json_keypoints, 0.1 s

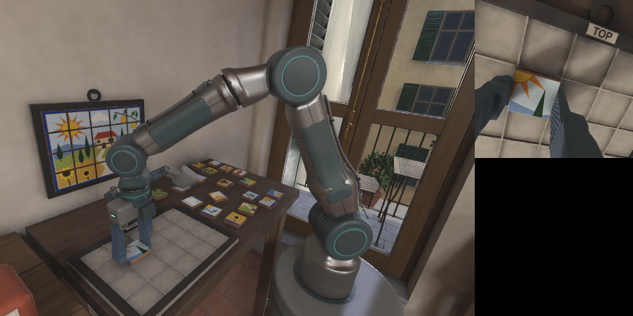R 449 278 893, -2 -9 -100, -5 -99 9, 55. Base. Camera 27 610 1332, 44 -83 -35, -86 -50 10
{"arm": {"points": [450.7, 289.1, 1012.2, 450.6, 315.3, 889.3, 447.0, 241.2, 896.1]}, "base": [0.0, 0.0, 0.000]}

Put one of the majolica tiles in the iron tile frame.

{"arm": {"points": [451.1, 288.7, 1007.8, 450.8, 312.1, 885.1, 447.5, 243.7, 891.4]}, "base": [0.2, 0.1, 0.000]}
